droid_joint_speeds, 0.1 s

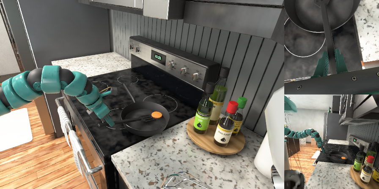R joints 16 7 -25 25 -42 -31 -23, 699 -155 83, 43 1 -90, 3 -100 0, 17. Torso joints 881. Camera 473 -711 561, 49 71 -50, 83 -56 3

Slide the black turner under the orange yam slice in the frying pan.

[0.02, 0.00, 0.00, 0.00, 0.03, 0.01, -0.03, 1.00, 0.000]
